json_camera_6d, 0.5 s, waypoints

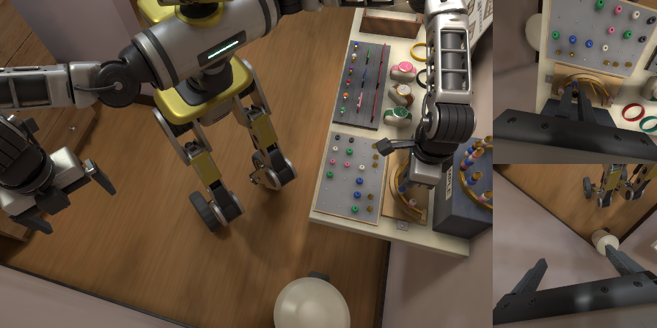R -290 74 606, 9 47 88, 82 -53 20, 110. L 351 32 759, 9 47 88, 29 -86 43, 12. Base. Camera 812, -9 -47 -88
{"right": {"position": [-0.290, 0.074, 0.606], "rotation": [-0.565, -0.701, 0.435, 0.820, -0.534, 0.204], "gripper": 0.110}, "left": {"position": [0.351, 0.032, 0.759], "rotation": [-0.954, -0.213, 0.210, 0.286, -0.856, 0.432], "gripper": 0.012}, "base": [0.000, 0.000, 0.000]}

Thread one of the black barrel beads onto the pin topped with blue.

{"right": {"position": [-0.290, 0.074, 0.606], "rotation": [-0.565, -0.701, 0.435, 0.820, -0.534, 0.204], "gripper": 0.110}, "left": {"position": [0.353, 0.043, 0.780], "rotation": [-0.954, -0.213, 0.211, 0.286, -0.855, 0.432], "gripper": 0.009}, "base": [0.000, 0.000, 0.000]}
